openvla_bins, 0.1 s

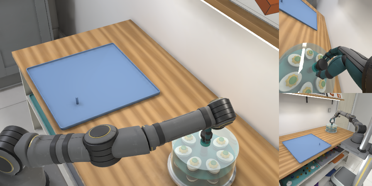R 210 127 1186, -1 77 64, 12 -63 76, 43, tips 12 11 104, 20 67 105, 5 67 105. Base. Camera 1021, 0 -77 -64

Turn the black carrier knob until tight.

128 128 128 128 129 129 127 128 130 128 128 127 128 128 126 128 128 128 128
